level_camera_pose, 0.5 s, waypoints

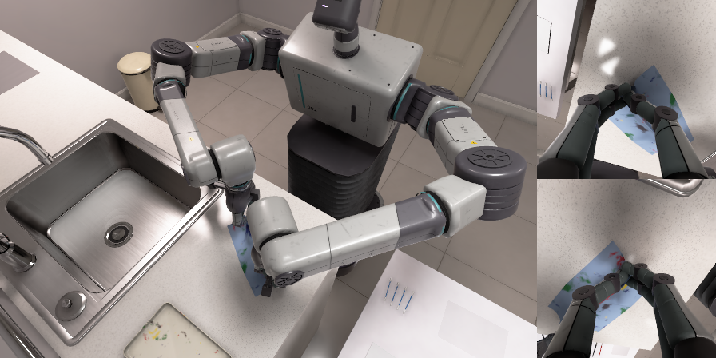R -89 720 427, -1 100 2, 29 -2 96, 0, tips 0 -6 146, 12 1 147, -12 5 147. L -10 719 268, 1 100 -2, -97 2 24, 0, tips 0 3 146, 12 -2 147, -12 -6 147. Camera 760, -3 80 60, 100 4 0
R478680357499600502529498596000t500500500i500500500m500500500 L497680317501600498403502524000t500500500i500500500m500500500

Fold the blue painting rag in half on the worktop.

R477677356497600501528500596000t500512494i500491496m500489495 L497677317499600497403500523000t500488494i500509495m500510496
